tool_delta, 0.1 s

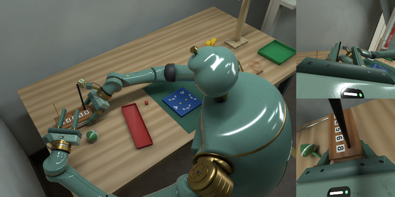R -315 942 781, -68 60 -41, -51 0 86, 80. L -311 757 642, 11 -27 96, 99 -1 -11, 40. Base. Camera 967, -2 73 68, 100 2 0

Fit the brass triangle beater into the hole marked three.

R499500500500500500530 L500500500 B500500500
